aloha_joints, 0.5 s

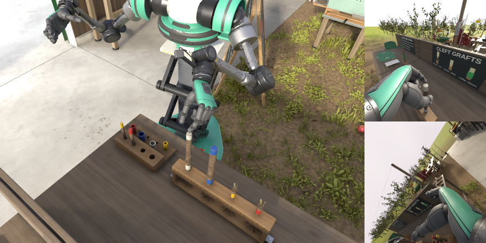R joints 14 42 27 124 -95 55 -103, 489 -270 424, 35 94 4, 93 -34 -10, 96, tips 15 -12 123, 21 106 124, 4 106 125, -13 107 122, -28 104 102. L joints 52 44 -23 111 18 -92 89, 614 300 314, 59 -22 -78, -53 -83 -17, 21, tips 15 -22 125, 15 -72 126, 7 -44 74, -10 -40 66, -21 -39 59. Torso joints 255. Base. Camera 1144 567 953, -61 -32 -73, -47 88 0
[0.914, 0.764, -0.393, 1.944, 0.314, -1.599, 1.556, 0.22, 0.015, -0.022, 0.125, 0.015, -0.072, 0.126, 0.007, -0.044, 0.074, -0.010, -0.040, 0.066, -0.021, -0.039, 0.059, 0.251, 0.736, 0.468, 2.170, -1.664, 0.960, -1.791, 1.00, 0.015, -0.012, 0.123, 0.021, 0.106, 0.124, 0.004, 0.106, 0.125, -0.013, 0.107, 0.122, -0.028, 0.104, 0.102, 0.255, 0.000, 0.000, 0.000]

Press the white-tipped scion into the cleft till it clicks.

[0.900, 0.767, -0.399, 1.954, 0.302, -1.589, 1.561, 0.22, 0.015, -0.022, 0.125, 0.015, -0.072, 0.126, 0.007, -0.044, 0.074, -0.010, -0.040, 0.065, -0.021, -0.040, 0.059, 0.252, 0.736, 0.468, 2.171, -1.664, 0.960, -1.791, 1.00, 0.015, -0.012, 0.123, 0.021, 0.106, 0.124, 0.004, 0.106, 0.125, -0.013, 0.107, 0.122, -0.028, 0.104, 0.102, 0.255, 0.000, 0.000, 0.000]
